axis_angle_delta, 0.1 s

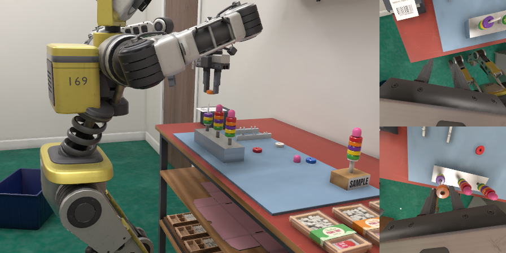R 401 92 203, -1 -1 -100, 37 -93 0, 31. L 332 271 205, 16 -9 -98, -49 -87 1, 44. Base. Camera -208 -993 386, 43 87 -25, 90 -43 4

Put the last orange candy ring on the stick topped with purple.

right position: 0.1 0.8 0.0; rotation: 0.40 -0.20 -0.89 1.1; gripper: 2.5
left position: -0.1 0.5 0.0; rotation: 0.97 0.21 0.09 0.3
base: 0.0 0.0 0.0
